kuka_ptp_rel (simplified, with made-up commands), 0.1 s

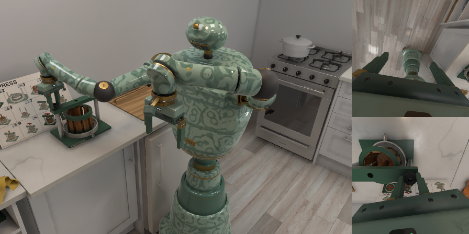R joints 84 9 66 73 54 142 130, 441 -579 204, 0 -1 -100, 99 14 0, 30. L joints 130 23 -107 74 163 -121 89, 505 144 379, 0 0 -100, 0 -100 0, 110. Torso joints 397. Base. Camera 1067 614 894, -68 -52 -52, -61 79 2

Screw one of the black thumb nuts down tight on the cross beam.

R: PTP_REL {A1 0.10, A2 0.18, A3 0.09, A4 -0.41, A5 -0.18, A6 0.12, A7 0.03}
R: GRIP(43.0)
L: PTP_REL {A1 -0.02, A2 -0.08, A3 -0.01, A4 -0.09, A5 0.01, A6 -0.02, A7 -0.01}
